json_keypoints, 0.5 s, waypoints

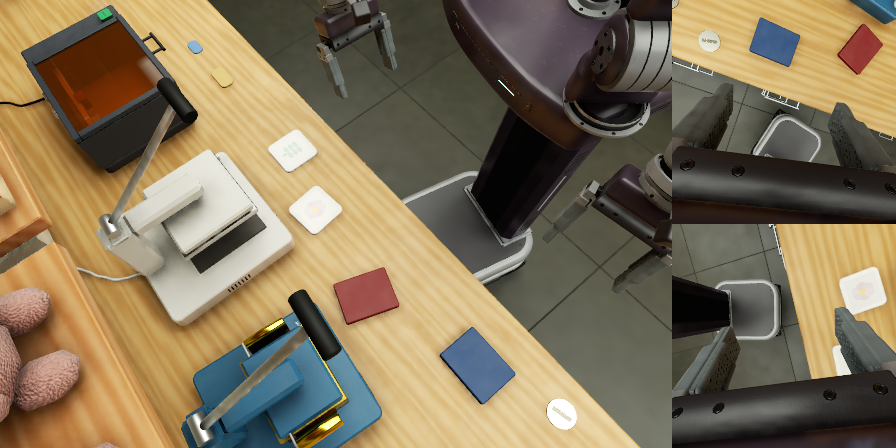R 362 -52 1144, -10 42 -90, 99 16 -3, 94. L 249 387 1175, 42 10 -90, 40 -91 8, 94. Camera 608 450 1749, -12 -40 -91, -91 41 -6
{"right": {"points": [374.0, -103.2, 1252.2, 306.1, -61.4, 1145.9, 418.6, -43.3, 1142.3]}, "left": {"points": [198.2, 374.3, 1283.2, 271.9, 335.0, 1179.8, 225.8, 438.8, 1170.3]}}

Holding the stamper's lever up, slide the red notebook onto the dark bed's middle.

{"right": {"points": [382.1, -83.4, 1261.8, 321.1, -39.2, 1152.4, 433.4, -20.1, 1156.9]}, "left": {"points": [205.8, 370.4, 1267.1, 280.7, 323.2, 1168.1, 241.2, 429.1, 1153.3]}}
